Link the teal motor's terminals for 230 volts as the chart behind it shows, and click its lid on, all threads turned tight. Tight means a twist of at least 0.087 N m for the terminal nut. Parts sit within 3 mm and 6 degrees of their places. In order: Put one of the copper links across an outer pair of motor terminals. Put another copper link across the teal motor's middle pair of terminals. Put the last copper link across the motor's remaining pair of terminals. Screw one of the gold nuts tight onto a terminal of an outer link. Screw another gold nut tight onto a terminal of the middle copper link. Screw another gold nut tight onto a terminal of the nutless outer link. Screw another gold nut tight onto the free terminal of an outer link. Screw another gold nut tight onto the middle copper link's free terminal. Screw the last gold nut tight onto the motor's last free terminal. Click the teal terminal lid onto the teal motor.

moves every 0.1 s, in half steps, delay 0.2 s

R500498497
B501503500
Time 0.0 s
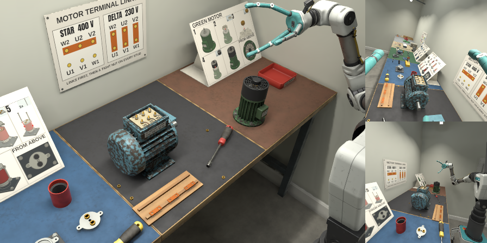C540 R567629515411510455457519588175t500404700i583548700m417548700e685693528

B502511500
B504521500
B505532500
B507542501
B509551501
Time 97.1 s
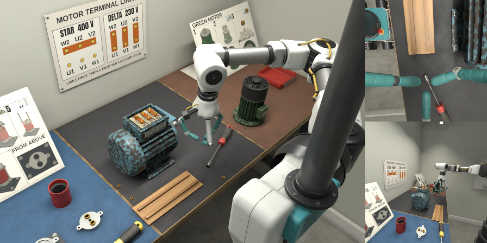C540 R531708461499600500488500599019t500484667i514508668m486508667e618634484

R572608479500516500500
R545590486501510499500e542516483
R523564491e517512491
R507534496
R501514496500500500500
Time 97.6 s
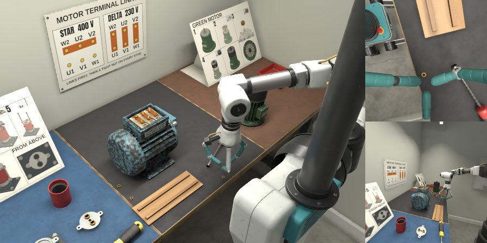C540 R547732457500600500502500600019t500484667i514508668m486508667e630640479

hold
hold
hold
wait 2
R500512500500498500500
R499526501
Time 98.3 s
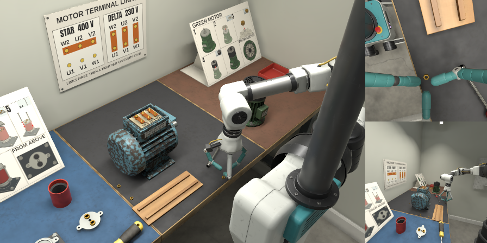C540 R548734457500600500502500600019t500484667i514508668m486508667e631641479

R500536500
R499536499500498500500
R500532497
R500526497
hold
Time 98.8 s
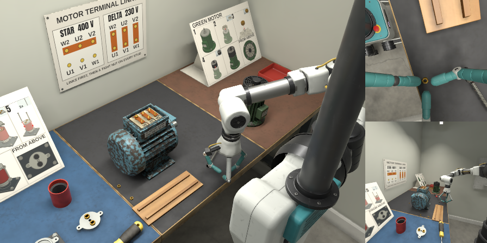C540 R548740457500600500501500600019t500484667i514508668m486508667e629643480

R500506497
hold
Rt500504501i495498500m504497500
hold
Rt500504501i496498500m504497500
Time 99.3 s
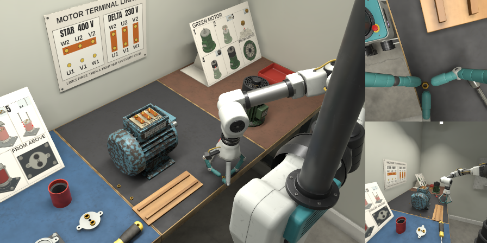C540 R548743457500600500500500600019t500484667i514508667m486508667e629644480

Rt500504500i496497500m504498500
Rt500505500i496497500m504498500
Ri499500500m501500500
Rt500501499i497499498m503499498
Rt500502498i495497496m505497496
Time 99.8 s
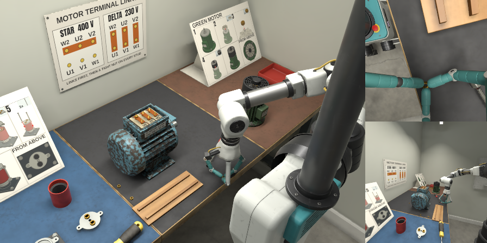C540 R548743457500600500500500600006t500490667i508504668m492505668e629644480

hold
Ri496497498m504498498
Ri496498498
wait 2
R500492497
R500482497
R499466499
R497450500t500503499i496497498m505498498
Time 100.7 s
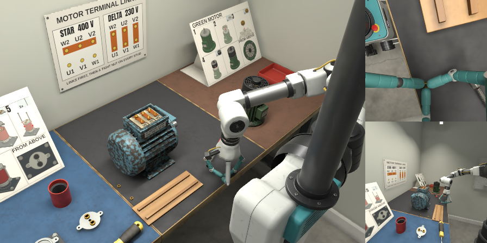C540 R548742457500600500500500600004t500491666i507504667m493504667e629643480

R486422503500494500500i495497497m505497497
R472396506500488500500t500504498i494497497m506497497
R453380510500480500500t500505497i493496496m507496496e475462514
R439374516500474500500e455458520
R422376521500468500500t500506496i492496495m508496495
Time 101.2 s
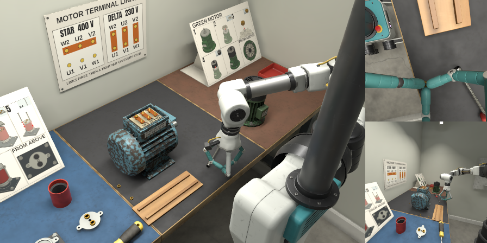C540 R545727458500600500496500600004t500491666i507504667m493504667e628639481

R412380526500466500500
R403388527501462499500
R397396530501462499500
R390404531500460500500
R386410533500460500500
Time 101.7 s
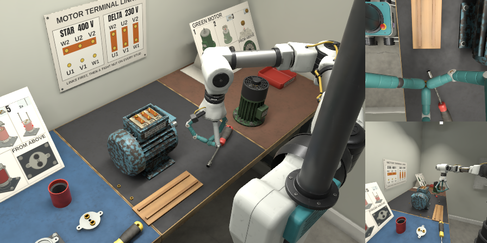C540 R525700465500600500469500595004t500491666i507504667m493504666e610630486

R381416534500458500500e394464507
R376426537501456501500e390462500
R371438539501456501500
R370452540501454501500
R376482537501458501500
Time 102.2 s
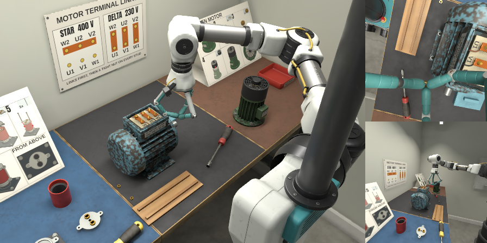C540 R498682473500600499440501580004t500491666i507504667m493504666e584622487

R388512533501462501500
R424534523501476501500
R459540510
R486526503
hold
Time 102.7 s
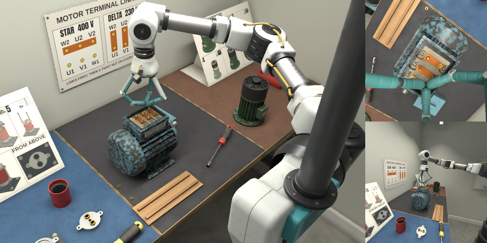C540 R477684479501600499423501564004t500491666i507504667m493504666e565623484

hold
hold
hold
R500504497
R500510497
R500516497
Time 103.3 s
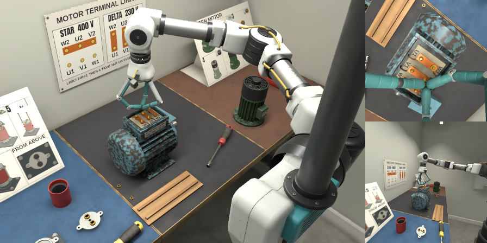C540 R476686480500600500423500563004t500491666i507504667m493504666e565624484

R500514497503502500500
R500512497
R500510497
R500506497500500500500
hold
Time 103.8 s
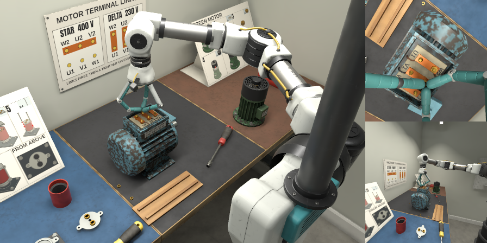C540 R476689480500600500423500564004t500491666i507504667m493504666e565625484

hold
R500500497500546500500
R501500496500592500500
R501500496500624500500e503494500
R501500496500634500500
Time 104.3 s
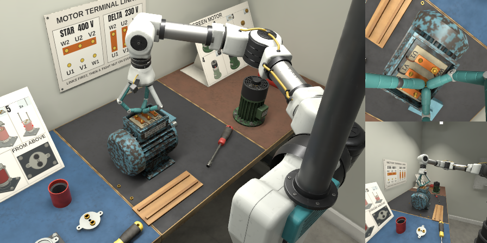C540 R477690480500600500433500574004t500491665i507504666m493504666e565625485

R501500496500636500500
R500500494500638500500
R500500494500638500500
R499500493500638500500
R499500493500636500500
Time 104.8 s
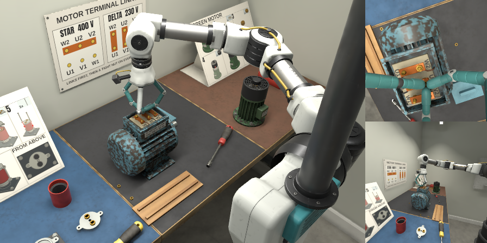C540 R477690480500600500526500597004t500491665i507504666m493504666e566624485

R497500494500636500500t500505498m508495496
R497500494500636500500
R497500494501638499500e503494500
R497500494501638499500
R496500496501638499500
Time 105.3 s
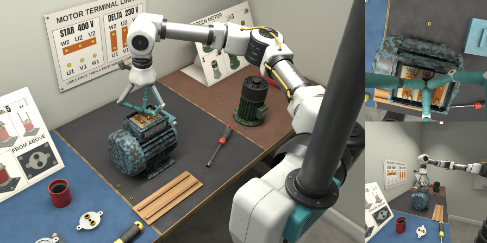C540 R478690480500600500596500528004t500492665i507505666m493505666e566624485

R496500496500638500500
R496500496500636500500
R496500496500636500500
R496500499500638500500
R496500499500638500500e496492499
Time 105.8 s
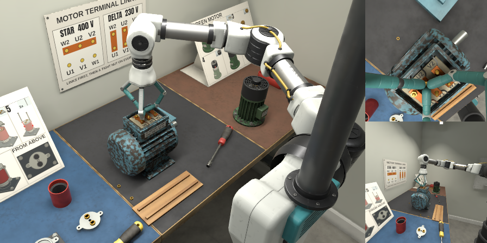C540 R477690479500600500566500425004t500492665i507505666m493505666e566623485

R496500499500638500500
R496500499501638499500
R497500500500638500500
R497500500500636500500
R497500500500630500500
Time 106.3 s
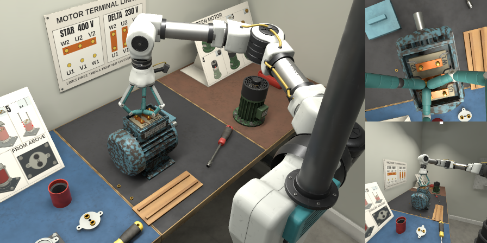C540 R477690479500600500469500405004t500492666i507505666m493505667e566621484

R499500499500592500500
hold
R500500500500516500500
hold
hold
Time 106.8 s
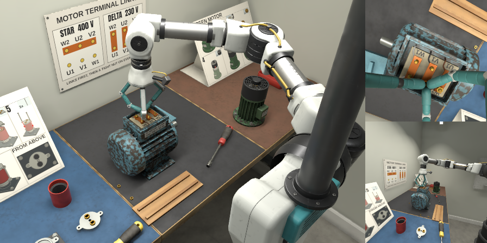C540 R477690479500600500421500439004t500491666i507504667m493505667e566621484

R500500500500452500500t500503499i494496497m506495497
R501500499499402499500t500501499i498499499m502498499
R501500499499366499500t500499500i501500500m499500500
R501502499500356500500t500498500i501501500m499501500e501504501
R501500499500354500500t500497500i502501500m498501500
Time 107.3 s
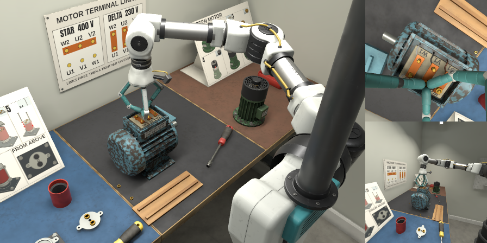C540 R477690479500600500445500417004t500491665i507505667m493504667e566622484

R500500497500352500500t500497500m497502500
R500498497500354500500t500498500i502500500
R500498497500354500500t500500501
R500496497500354500500t500501500
R500496497500354500500t500500501i501501500
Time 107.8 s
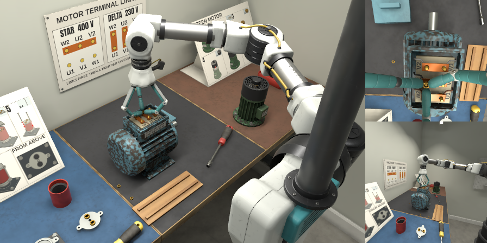C540 R477691479500600500558500419011t500488666i510506667m490506667e566623484

R500498497500354500500t500499501m499500501
R500498497500354500500t500498501
R501498499500354500500e507502501
R501498499500354500500i501500500
R500498497500354500500t500500501
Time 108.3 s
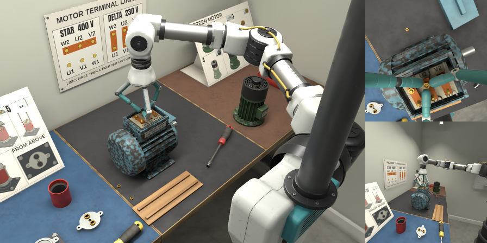C540 R477691479500600500600500504013t500487667i511507667m489506667e565624485

R500498497500354500500
R497498497500354500500
R499498499500354500500
R500496497500354500500
R500496497500354500500
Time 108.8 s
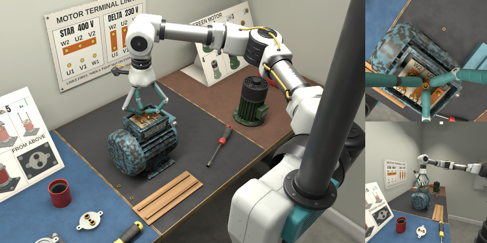C540 R477691480500600500542500591014t500487668i512507667m489506667e565625485

R499496496500356500500e503500500
R499498496500356500500
R499498496500354500500
R499498496500360500500t500503500i498499500m502499500
R500498497500396500500t500505500i496498500m504498500
